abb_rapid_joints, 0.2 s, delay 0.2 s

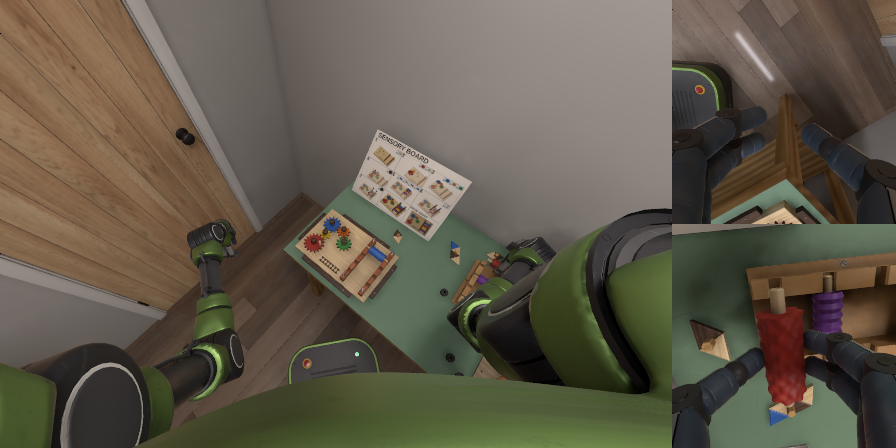R joints 63 14 66 11 -45 162, 326 -669 98, -4 6 -100, -64 77 7, 27, tips 0 -22 144, 12 22 146, -12 22 146. L joints 12 6 79 12 -46 161, 559 301 117, 0 0 -100, 100 -3 0, 27, tips 0 22 145, 12 -22 146, -12 -22 146. Torso joints 837. Base. Camera 98 -13 1025, 48 -8 -88, -16 -99 0
T_ROB_R: MoveAbsJ [62.8,13.8,66.1,10.8,-45.1,162.3], vmax, fine, tool0;
T_ROB_R: g_MoveTo 27.1;
T_ROB_R: Set_thumb [0.0,-22.5,144.4];
T_ROB_R: Set_index [11.5,21.7,146.4];
T_ROB_R: Set_middle [-11.5,21.7,146.3];
T_ROB_L: MoveAbsJ [11.6,5.9,78.8,12.0,-45.9,161.3], vmax, fine, tool0;
T_ROB_L: g_MoveTo 26.9;
T_ROB_L: Set_thumb [0.0,22.4,145.2];
T_ROB_L: Set_index [11.5,-21.7,146.3];
T_ROB_L: Set_middle [-11.5,-21.5,146.5];
Set_torso [836.8];
Set_base [0.0,0.0,0.0];

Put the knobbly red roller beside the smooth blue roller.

T_ROB_R: MoveAbsJ [57.0,6.5,78.2,19.7,-57.7,141.3], vmax, fine, tool0;
T_ROB_R: g_MoveTo 12.2;
T_ROB_R: Set_thumb [0.0,-8.4,139.4];
T_ROB_R: Set_index [11.5,9.6,142.4];
T_ROB_R: Set_middle [-11.5,9.7,142.3];
T_ROB_L: g_MoveTo 26.6;
T_ROB_L: Set_index [11.5,-21.2,146.2];
T_ROB_L: Set_middle [-11.5,-21.0,146.6];
